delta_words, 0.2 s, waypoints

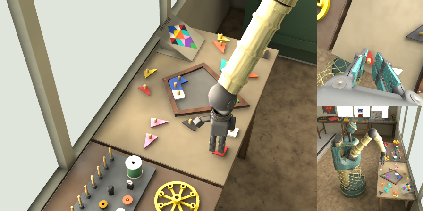R 178 1227 938, 0 100 -1, 15 1 99, 24. Base. Camera 1281, -1 74 67, 100 2 0

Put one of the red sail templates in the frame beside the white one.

R left 1 down 15 away 1 tipaway 1 cw 1 B500500500
